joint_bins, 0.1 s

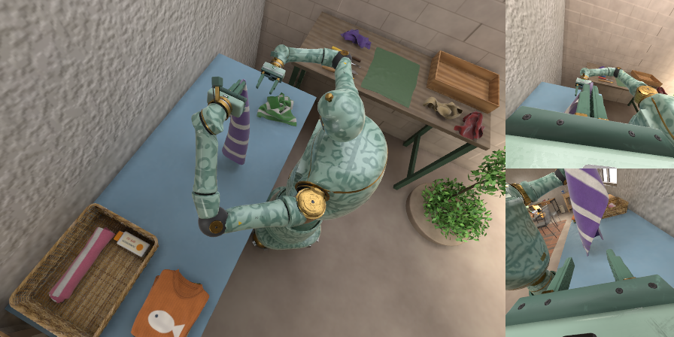R joints 83 78 -81 98 -42 81 -115, 450 -270 253, 0 96 -27, 100 0 -1, 60. L joints 104 42 -56 102 -61 60 -42, 453 32 543, -1 -98 -17, -100 0 1, 3. Torso joints 275. Base. Camera 230 575 1148, 9 -43 -90, -90 -43 12

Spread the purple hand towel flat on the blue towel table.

128 128 128 128 128 128 128 140 128 128 128 128 128 128 128 0 128 128 128 128
